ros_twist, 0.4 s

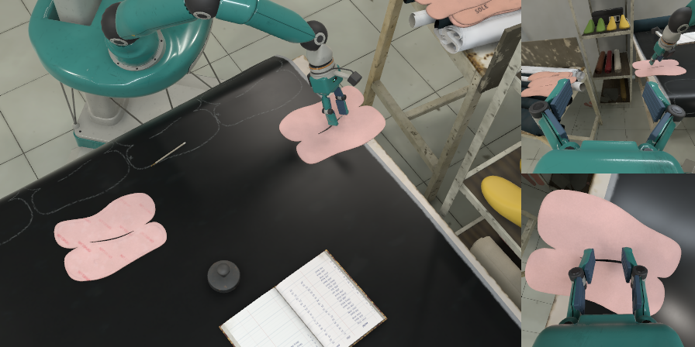R 645 -267 794, 40 -32 -86, -40 -91 15, 39. L 489 184 990, 76 -65 -7, -65 -74 -17, 96. Camera 679 -1380 2357, -10 49 -86, 98 22 1

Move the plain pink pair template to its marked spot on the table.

right_twist: {linear: {x: 0.024, y: 0.070, z: 0.019}, angular: {x: -0.69, y: 0.13, z: 0.19}}
right_gripper: {position: 0.039}
left_twist: {linear: {x: 0.000, y: 0.000, z: 0.000}, angular: {x: 0.00, y: 0.00, z: 0.00}}
left_gripper: {position: 0.096}
